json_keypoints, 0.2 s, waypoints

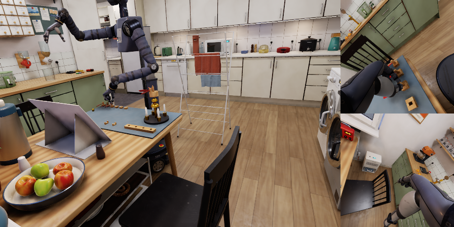R 608 -59 1314, 0 0 -100, 100 1 0, 96, tips 15 -12 123, 21 106 124, 4 106 125, -13 107 122, -28 104 102. L 321 152 802, 0 0 -100, -53 85 0, 0, tips 15 -40 125, 16 -56 125, 7 -44 69, -9 -40 61, -21 -40 55. Base. Camera 681 1790 1270, -46 -82 -35, -86 51 -7
{"right": {"points": [607.9, -58.9, 1433.6, 549.6, -59.3, 1313.7, 665.6, -58.4, 1313.4], "thumb": [14.9, -12.1, 123.1], "index": [21.1, 105.6, 124.2], "middle": [4.0, 106.3, 125.3], "ring": [-12.5, 106.7, 121.6], "little": [-28.2, 104.4, 102.2]}, "left": {"points": [321.2, 151.4, 921.8, 316.1, 160.2, 801.8, 326.7, 143.2, 801.8], "thumb": [15.4, -39.6, 124.6], "index": [16.1, -56.1, 125.1], "middle": [6.7, -44.0, 69.1], "ring": [-9.4, -40.4, 61.3], "little": [-20.7, -39.9, 55.3]}, "base": [0.0, 0.0, 0.000]}

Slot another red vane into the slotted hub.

{"right": {"points": [608.0, -58.6, 1433.6, 549.7, -59.1, 1313.8, 665.7, -58.1, 1313.4]}, "left": {"points": [321.4, 152.4, 934.7, 316.2, 161.3, 814.7, 326.8, 144.2, 814.6], "thumb": [16.3, -47.7, 122.1], "index": [17.0, -47.6, 122.1], "middle": [6.7, -44.0, 66.1], "ring": [-10.4, -40.4, 59.1], "little": [-20.6, -39.9, 53.3]}}
